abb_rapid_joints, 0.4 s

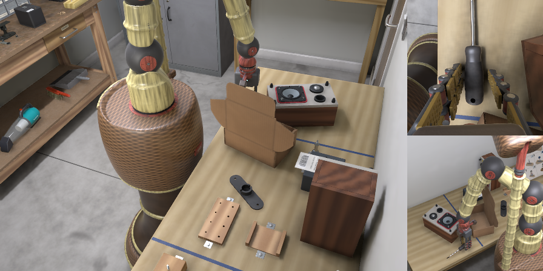R joints -43 5 47 112 0 17 -56, 306 260 23, -1 -1 -100, 99 16 -1, 43. Torso joints 286. Base. Camera 692 -876 935, -35 66 -66, 91 41 -7
MoveAbsJ [-43.3,4.9,46.6,112.1,-0.3,16.7,-55.8], vmax, fine, tool0;
g_MoveTo 43.2;
Set_torso [285.8];
Set_base [0.0,0.0,0.0];

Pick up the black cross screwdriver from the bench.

MoveAbsJ [-43.3,5.0,46.5,112.0,-0.3,16.8,-55.8], vmax, fine, tool0;
g_MoveTo 24.3;
Set_base [0.0,-0.1,0.0];
